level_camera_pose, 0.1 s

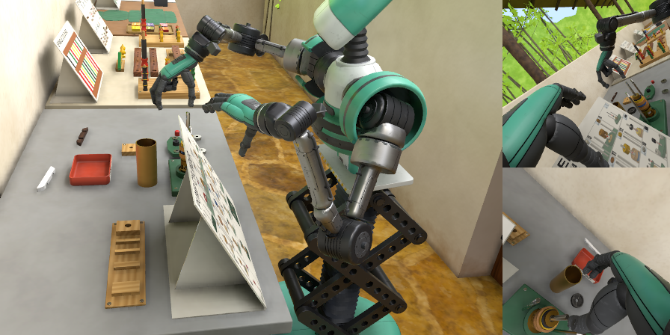R -178 472 1267, 1 100 0, -95 1 -32, 71, tips 15 4 124, 23 90 125, 6 90 125, -10 40 66, -22 39 59. L -19 418 982, -40 80 45, 53 60 -59, 96, tips 15 12 123, 21 -106 124, 4 -106 125, -13 -107 122, -28 -104 102. Base. Camera 1536, 3 46 89, 100 -7 0
R455618567501600500405501468071t500500500i500500500m500500500r500500500l500500500 L495605496460580545553560441096t500500500i500500500m500500500r500500500l500500500 B500500500

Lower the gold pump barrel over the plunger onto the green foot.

R443624563501600499418500442072r500499500l500499500
